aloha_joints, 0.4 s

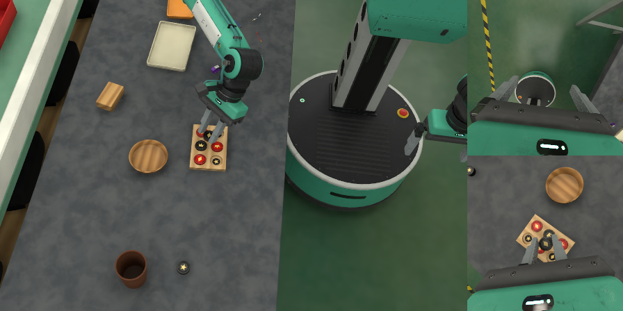R joints 63 84 -63 116 61 -83 74, 530 -534 64, 36 -30 -88, -65 -76 -1, 29. L joints 90 7 -64 79 84 -115 71, 602 -33 213, 0 0 -100, 0 -100 0, 110. Torso joints 518. Camera 1225 -471 1129, -51 0 -86, -10 99 7
[1.569, 0.116, -1.117, 1.373, 1.473, -2.015, 1.235, 1.00, 1.103, 1.469, -1.096, 2.032, 1.065, -1.446, 1.285, 0.26, 0.518]

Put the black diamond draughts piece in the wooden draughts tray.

[1.569, 0.115, -1.117, 1.372, 1.472, -2.014, 1.234, 1.00, 1.046, 1.529, -1.124, 2.155, 1.037, -1.408, 1.386, 0.19, 0.519]
